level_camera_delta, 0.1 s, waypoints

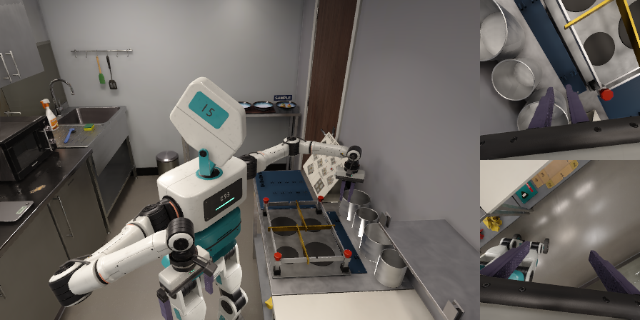R -141 736 524, 0 100 0, -66 0 -75, 128. L 531 887 1228, -1 100 -1, -95 -1 31, 26. Base. Camera 1046, 0 47 88, 100 1 0

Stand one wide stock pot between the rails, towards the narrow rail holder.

L518503569500502499500 B500500500
